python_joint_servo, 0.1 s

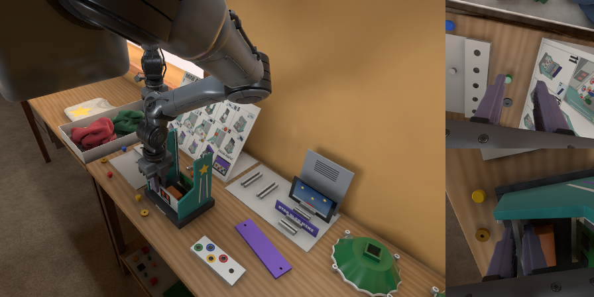R joints 57 -6 -124 85 -57 -30 -87, 212 51 73, 0 0 -100, 100 0 0, 14. L joints 50 55 -84 92 -62 -22 30, 403 333 141, 0 -1 -100, 100 0 0, 38. Torso joints 709. Base. Camera -122 -534 728, 58 55 -60, 71 -70 6
right.servo_j([1.003, -0.113, -2.171, 1.490, -1.001, -0.525, -1.518])
right.gripper.move(0.014)
left.servo_j([0.880, 0.961, -1.467, 1.610, -1.086, -0.386, 0.530])
left.gripper.move(0.038)
torso.move(0.709)
base.move(0.000, 0.000, 0.000)

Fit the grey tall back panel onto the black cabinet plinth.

right.servo_j([1.028, -0.105, -2.148, 1.541, -1.042, -0.527, -1.480])
right.gripper.move(0.037)
left.servo_j([0.880, 0.960, -1.467, 1.609, -1.086, -0.386, 0.530])
